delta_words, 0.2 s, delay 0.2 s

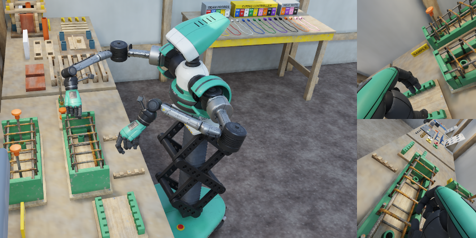R -408 1094 1620, 6 100 1, 29 0 -96, 4, tips 18 33 107, 18 61 108, 7 43 74, -10 40 66, -21 39 59. L -131 1010 1288, 0 100 0, 88 0 47, 41, tips 15 -19 125, 24 -74 125, 6 -74 126, -9 -40 65, -21 -39 60. Base. Camera 1284, 4 55 83, 100 -7 0

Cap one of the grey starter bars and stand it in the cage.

R right 0 tipaway 0 open 8t500491509i499511510m499502513r500500500l500500500 L left 1 tipaway 0 close 1t500500500i500500500r500500500l500500499 B500500500
